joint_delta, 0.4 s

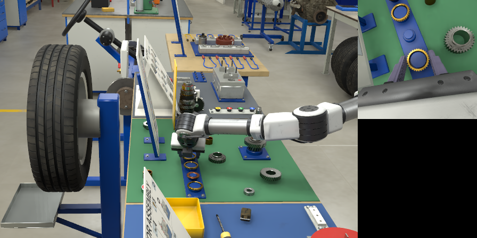R joints -32 84 99 60 49 70 83, 861 -122 28, -12 -64 -76, -98 18 0, 49. Torso joints 683. Base. Camera 1024 1284 748, -8 -92 -38, -100 7 4

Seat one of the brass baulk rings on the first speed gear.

R495513494512497505488489
